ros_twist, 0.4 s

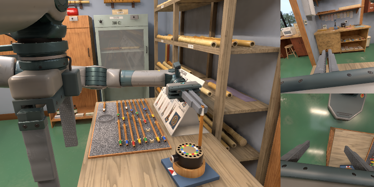R 469 -231 277, 0 0 -100, 0 100 0, 128. L 843 26 237, 9 -98 -17, -100 -9 0, 9. Base. Camera 567 -526 489, 13 94 -31, 99 -14 -3

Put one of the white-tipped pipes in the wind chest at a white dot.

right_twist: {linear: {x: 0.000, y: 0.000, z: 0.000}, angular: {x: 0.00, y: 0.00, z: 0.00}}
right_gripper: {position: 0.128}
left_twist: {linear: {x: 0.001, y: 0.001, z: -0.022}, angular: {x: 0.00, y: 0.00, z: 0.00}}
left_gripper: {position: 0.000}
cmd_vel: {linear: {x: 0.000, y: 0.000}, angular: {z: 0.000}}
